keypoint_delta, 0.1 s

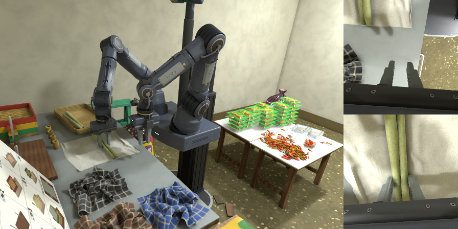R -275 595 994, 0 100 0, -79 0 -62, 31. L -79 508 894, 0 100 0, 83 0 56, 24. Base. Camera 1390, 3 39 92, 100 -7 0

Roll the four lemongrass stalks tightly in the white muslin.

R499499501514500509490500490 L500500500500500500500500500 B500500500
